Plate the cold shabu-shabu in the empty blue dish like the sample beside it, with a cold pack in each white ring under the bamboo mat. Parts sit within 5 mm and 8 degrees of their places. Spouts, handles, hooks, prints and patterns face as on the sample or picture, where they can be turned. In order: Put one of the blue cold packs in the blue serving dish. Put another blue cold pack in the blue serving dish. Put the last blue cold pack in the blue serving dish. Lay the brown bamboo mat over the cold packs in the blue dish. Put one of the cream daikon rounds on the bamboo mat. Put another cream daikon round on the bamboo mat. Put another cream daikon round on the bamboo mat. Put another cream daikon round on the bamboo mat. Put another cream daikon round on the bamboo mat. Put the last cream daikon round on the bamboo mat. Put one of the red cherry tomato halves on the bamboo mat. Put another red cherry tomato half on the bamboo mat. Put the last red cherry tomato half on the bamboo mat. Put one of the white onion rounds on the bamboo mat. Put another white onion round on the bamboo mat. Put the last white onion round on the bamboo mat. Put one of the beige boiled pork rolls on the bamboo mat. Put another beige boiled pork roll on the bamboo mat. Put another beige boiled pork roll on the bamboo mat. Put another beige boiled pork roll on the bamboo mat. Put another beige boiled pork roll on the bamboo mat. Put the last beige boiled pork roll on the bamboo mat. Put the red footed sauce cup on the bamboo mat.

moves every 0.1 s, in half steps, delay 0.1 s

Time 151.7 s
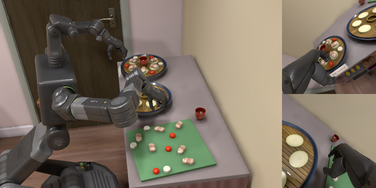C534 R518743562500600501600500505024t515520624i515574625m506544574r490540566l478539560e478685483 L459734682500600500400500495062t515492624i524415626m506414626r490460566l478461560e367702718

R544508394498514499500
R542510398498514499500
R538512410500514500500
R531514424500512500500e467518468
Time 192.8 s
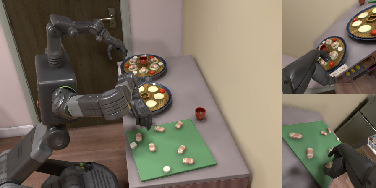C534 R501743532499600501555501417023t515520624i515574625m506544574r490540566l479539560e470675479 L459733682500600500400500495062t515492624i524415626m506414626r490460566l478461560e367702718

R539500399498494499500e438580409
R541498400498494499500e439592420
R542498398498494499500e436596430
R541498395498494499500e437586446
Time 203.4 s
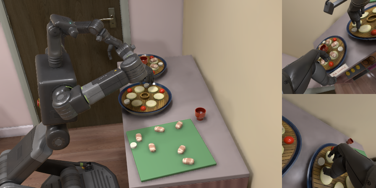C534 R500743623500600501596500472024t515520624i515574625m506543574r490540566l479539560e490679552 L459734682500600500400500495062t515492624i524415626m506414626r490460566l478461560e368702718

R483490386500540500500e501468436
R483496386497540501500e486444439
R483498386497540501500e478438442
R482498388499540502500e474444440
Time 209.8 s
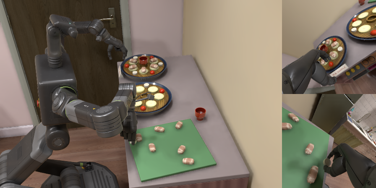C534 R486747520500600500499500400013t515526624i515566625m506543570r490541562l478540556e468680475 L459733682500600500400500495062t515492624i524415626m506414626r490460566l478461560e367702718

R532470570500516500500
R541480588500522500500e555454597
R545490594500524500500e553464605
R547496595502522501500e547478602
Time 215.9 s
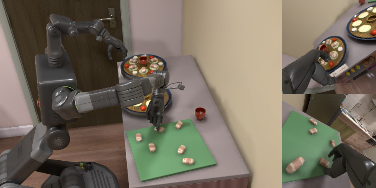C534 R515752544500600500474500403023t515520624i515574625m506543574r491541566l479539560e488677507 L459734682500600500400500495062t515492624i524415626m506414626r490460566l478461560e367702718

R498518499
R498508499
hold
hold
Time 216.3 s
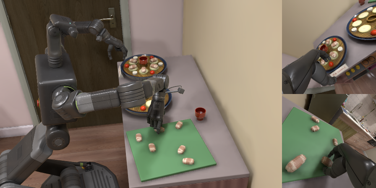C534 R516756545500600500475500403023t515520624i515574625m506543574r491541566l479539560e488678507 L459734682500600500400500495062t515492624i524415626m506414626r490460566l478461560e367702718

Rt500503500i500498500
Rt500505500i500495500
hold
Rt500504500i500495500
Rt500501500i500498500
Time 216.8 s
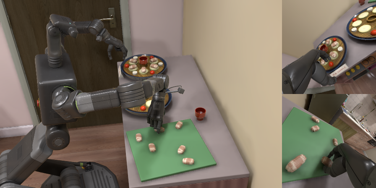C534 R516756545500600500475500403016t515525624i515569625m506543574r491541566l479539560e488678507 L459734682500600500400500495062t515492624i524415626m506414626r490460566l478461560e367702718

Rt500502500i500497500m500500499r500500499l500500499
Rt500501500m500500501r499500500l501500500
Rt500502500i500497500m500501500l500500499
Rt500503499i500497499m500500499r500500499
Rm500500498r500500498l500500498
Ri500497499m500500498
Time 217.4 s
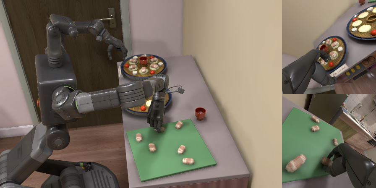C534 R516756545500600500475500403013t515526624i515567625m507543573r490541565l479539559e488678507 L459734682500600500400500495062t515492624i524415626m506414626r490460566l478461560e367702718

R498484499t500503500m500500498r500500498
R498470499l500501499
R498466499
R497472496
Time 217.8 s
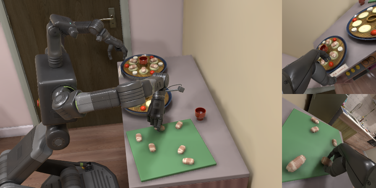C534 R516752545500600500475500403013t515527624i515566625m507543571r490540563l479540557e487677506 L459734682500600500400500495062t515492624i524415626m506414626r490460566l478461560e367702718

R499484497
hold
R498498499
hold
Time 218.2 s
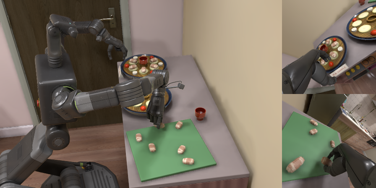C534 R515749545500600500475500403013t515527624i515566625m507543571r490540563l478540557e487676506 L459734682500600500400500495062t515492624i524415626m506414626r490460566l478461560e367702718

hold
R496484504
R490470515500498500500
R475464541500496500500e496472530
R460468567500496500500
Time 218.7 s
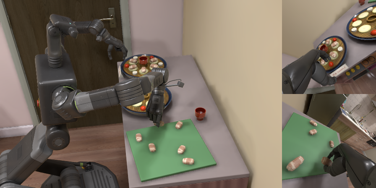C534 R514746547500600500476500403013t515527624i515566625m507543571r490540563l478540557e486673509 L459734682500600500400500495062t515492624i524415626m506414626r490460566l478461560e367702718

R450476587500494500500
R446486594500494500500
R445496596500494500500
R446498594502494501500e503490584
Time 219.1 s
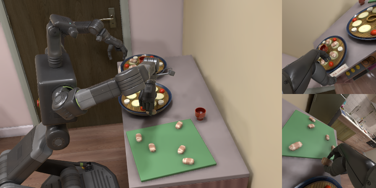C534 R504742566500600499480500402013t515527624i515566625m507543571r490540563l478540557e488670524 L459734682500600500400500495062t515492624i524415626m506414626r490460566l478461560e367702718

R444498595502494501500e498492589
R444498595502494501500e495496591
R446500594502494501500e490500591
R447500592502492501500
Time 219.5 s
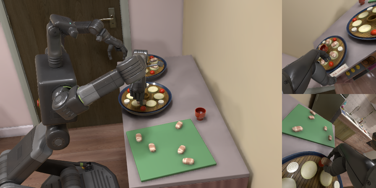C534 R493742586500600500485500401013t515527624i515566625m507543571r490540563l478540557e487668543 L459734682500600500400500495062t515492624i524415626m506414626r490460566l478461560e367702718

R450508587500494500500
R454514580500494500500
R464520558
R475522537e496524538
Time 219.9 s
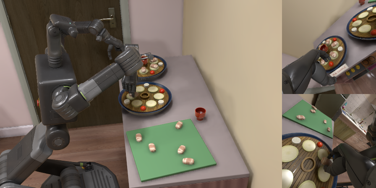C534 R482744604500600499489499401013t515527624i515566625m507543571r490540563l478540557e484672560 L459734682500600500400500495062t515492624i524415626m506414626r490460566l478461560e368702718

R487518516503498499500e508530515
R496512504e512528504
R499506497e506514501
hold
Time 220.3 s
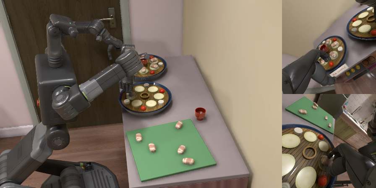C534 R480748608500600500490500400013t515527624i515566625m507543571r490540563l478540557e485677562 L459733682500600500400500495062t515492624i524415626m506414626r490460566l478461560e368702718

hold
hold
hold
hold
Rt500500499i501500500
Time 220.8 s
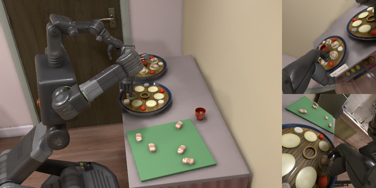C534 R480748608500600500490500400013t515527624i515566625m507543571r490540563l478540557e485677562 L459734682500600500400500495062t515492624i524415626m506414626r490460566l478461560e368702718

Rt500496500i500504501m500500502r500500502l500500501
Rt500494500i500507500l501499503
Rt500494500r500500502
Rm499500502r500500502l500500501
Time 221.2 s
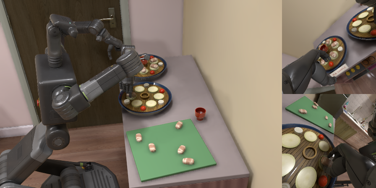C534 R480748608500600500490500400021t515522624i515572625m507543573r490540565l479539559e485676562 L459734682500600500400500495062t515492624i524415626m506414626r490460566l478461560e368702718

Rl500500501
hold
R499496497
R503482495500498500500
R510468489500494500500
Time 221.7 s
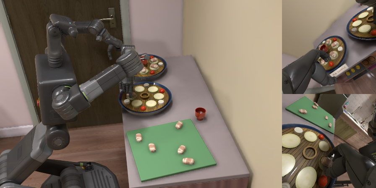C534 R481747608500600500491500400023t515520624i515574625m506543574r490540566l479539560e485676561 L459734682500600500400500495062t515492624i524415626m506414626r490460566l478461560e368702718

R528460471500484500500e488456474
R545458451500472500500e491450455
R557466439500466500500e503466436
R562480435500462500500e512486432
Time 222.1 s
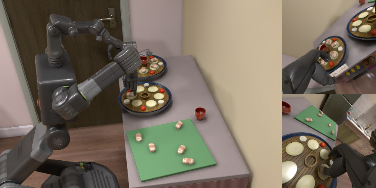C534 R489739600500600500508500400023t515520624i515574625m506543574r490540566l479539560e484668552 L459734682500600500400500495062t515492624i524415626m506414626r490460566l478461560e368702718

R563492436500462500500e512492432
R563496436500462500500e501482436
R563498436500462500500e494476436
R562498435498462499500e495484433
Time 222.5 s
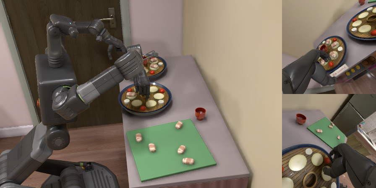C534 R503738586499600500535501406023t515520624i515574625m506543574r490540566l479539560e485665537 L459734682500600500400500495062t515492624i524415626m506414626r490460566l478461560e368702718

R562498435499462497500e499496426
R562498435501462498500e499504421
R563498437500462500500e498512419
R563498436500462500500e499522417
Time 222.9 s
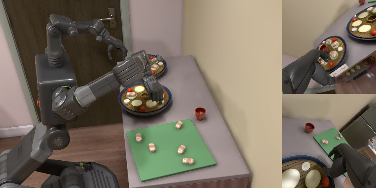C534 R515738575500600500557501418023t515520624i515574625m506543574r490540566l479539560e485665525 L459734682500600500400500495062t515492624i524415626m506414626r490460566l478461560e367702718

R563500436500462500500
R561502436501462498500
R562510435501462498500
R560516438500464500500
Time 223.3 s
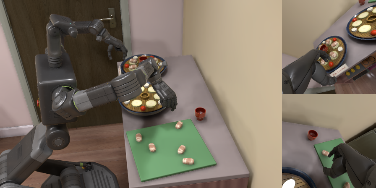C534 R530739560499600500580501440023t515520624i515574625m506543574r490540566l479539560e483671503 L459734682500600500400500495062t515492624i524415626m506414626r490460566l478461560e367702718

R551528447498468499500e493546438
R539538457499474497500e496550449
R522538473501486498500
R508528488501494498500
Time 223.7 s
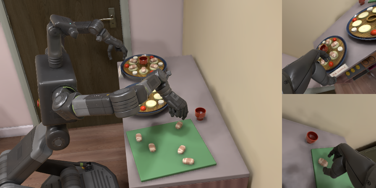C534 R539746551499600500589500455023t515520624i515574625m506543574r490540566l479539560e482679493 L459734682500600500400500495062t515492624i524415626m506414626r490460566l478461560e367702718

R501514498
R498504499500500500500
R498498499
hold
hold
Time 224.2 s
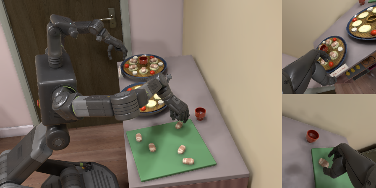C534 R539749551500600500590500456023t515520624i515574625m506543574r490540566l479539560e483680493 L459734682500600500400500495062t515492624i524415626m506414626r490460566l478461560e367702718

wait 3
R499496502
hold
R498498499
hold
hold
R498506499
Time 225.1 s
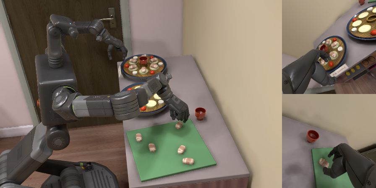C534 R539748551500600500590500456023t515520624i515574625m506543574r490540566l479539560e483680493 L459734682500600500400500495062t515492624i524415626m506414626r490460566l478461560e367702718

R498514499
R498526499500498500500
R499530497
R499524497
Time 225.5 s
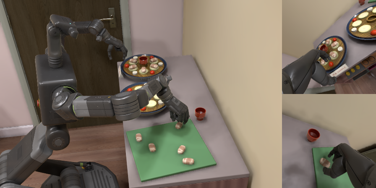C534 R539753551499600500590500457023t515520624i515574625m506543574r490540566l479539560e484682493 L459734682500600500400500495062t515492624i524415626m506414626r490460566l478461560e367702718

R498516499
hold
hold
hold
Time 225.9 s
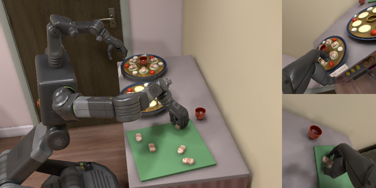C534 R539756551499600500590500457023t515520624i515574625m506543574r490540566l479539560e484683493 L459734682500600500400500495062t515492624i524415626m506414626r490460566l478461560e367702718

Rt500505500i499496500
hold
Ri500496500
Rt500504500i500496500
Ri500496500
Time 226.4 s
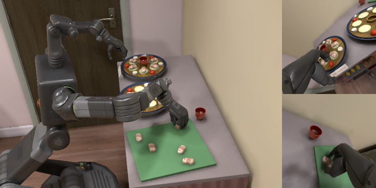C534 R539756551499600500590500457015t515526624i515569625m506543574r490540566l479539560e484683493 L459734682500600500400500495062t515492624i524415626m506414626r490460566l478461560e367702718

Rt500500501i500498500
Rt500501500i500498500m500500499r500500499l500500499
Rt500502500i500497500m500500498r500500498l500500498
R499490497t500503499m500500498r500500497l500500497
R499476497t500503499i500497499m500501498
